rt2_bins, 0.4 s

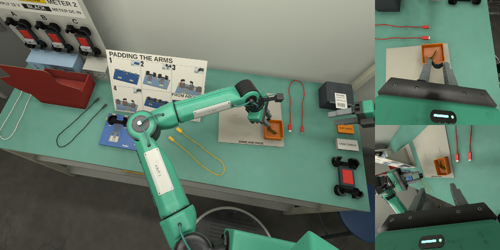R 598 -187 221, 1 71 -70, 0 -70 -71, 59. L 583 38 150, -1 -60 -80, -99 13 -9, 28. Base. Camera 145 271 996, 38 9 -92, 20 -98 -1

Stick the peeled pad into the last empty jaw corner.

0 128 127 130 128 128 128 117 119 202 124 151 118 111 194 128 128 128
